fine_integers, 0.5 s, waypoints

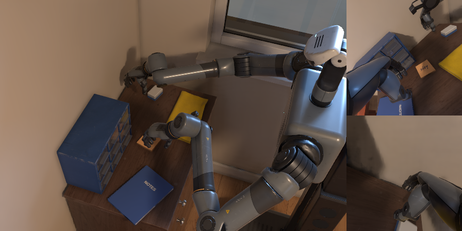R 753 -220 882, 0 -1 -100, 96 -28 0, 68, tips 17 5 123, 27 89 124, 6 89 125, -16 89 121. L 542 67 936, 3 -1 -100, -99 14 -3, 39, tips 17 -19 123, 26 -74 125, 6 -74 124, -15 -74 121. Camera 226 942 2187, 19 -62 -76, -95 -32 3
75325,-21956,88176,25149,18808,-109,6764,1676,495,12334,2742,8899,12443,560,8920,12464,-1636,8896,12105,54193,6674,93551,-20471,23595,-414,3909,1677,-1878,12321,2602,-7426,12477,560,-7448,12439,-1500,-7401,12140

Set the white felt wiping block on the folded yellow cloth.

68236,-27507,88177,25151,18803,-99,6781,1685,474,12332,2712,8920,12442,560,8937,12466,-1611,8916,12105,54218,6706,93537,-20478,23588,-418,3899,1667,-1808,12372,2564,-7426,12479,560,-7497,12383,-1516,-7404,12137
